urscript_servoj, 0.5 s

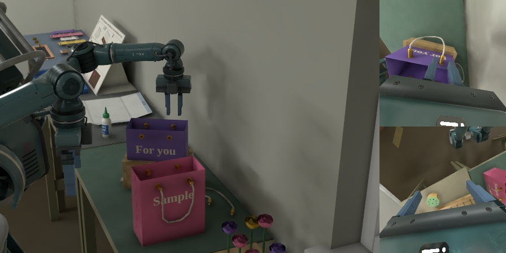R joints 17 129 16 109 -41 105 -154, 273 -353 1259, 0 0 -100, 0 100 0, 110. L joints 115 52 -109 72 -76 97 98, 529 386 1091, 0 0 -100, 98 -19 0, 26. Torso joints 403. Base. Camera 418 -1532 1884, 8 91 -40, 100 -9 0
servoj([0.2967, 2.2525, 0.2815, 1.9072, -0.7141, 1.8346, -2.6899]) # right
rq_move(0) # right
servoj([2.0136, 0.9020, -1.8956, 1.2521, -1.3280, 1.6849, 1.7031]) # left
rq_move(194) # left
set_torso([0.403])
set_base([0.000, 0.000, 0.0000])

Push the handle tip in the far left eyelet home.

servoj([0.2956, 2.2527, 0.2818, 1.9065, -0.7138, 1.8345, -2.6900]) # right
servoj([1.9973, 0.9111, -1.8982, 1.2685, -1.3360, 1.6619, 1.7104]) # left
rq_move(201) # left
set_base([0.000, 0.000, -0.0003])
